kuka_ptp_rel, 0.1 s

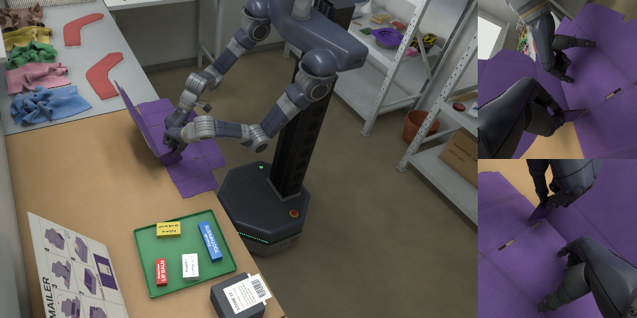R joints 8 38 -50 92 15 -88 33, 499 8 21, -9 2 -100, 96 25 -8, 64, tips 15 -10 124, 16 94 127, 6 43 74, -10 40 66, -21 39 59. L joints -8 40 16 83 30 -102 -85, 560 111 71, 34 0 -94, -8 100 -3, 0, tips 13 -37 124, 17 -48 125, 6 -45 63, -10 -43 56, -22 -42 51. Torso joints 532. Base. Camera 884 1059 1087, -38 -59 -72, -89 45 10

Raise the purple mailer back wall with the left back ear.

R: GRIP(66.5)
L: PTP_REL {A1 0.37, A2 1.46, A3 0.00, A4 -2.81, A5 -0.21, A6 -1.99, A7 1.67}
L: SET_thumb({thumb_x 2.4, thumb_y 0.1, thumb_z -0.3})
